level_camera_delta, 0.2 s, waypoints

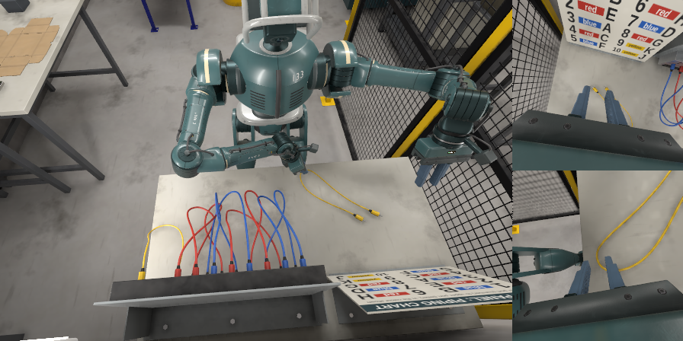R 163 855 498, 47 88 9, 19 0 -98, 28. L 427 591 300, 3 93 -36, -100 -1 -9, 28. Base. Camera 887, -2 87 49, 100 2 0

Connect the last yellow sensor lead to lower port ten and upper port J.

R476453496500500500500 L499500500501501502500 B500501500
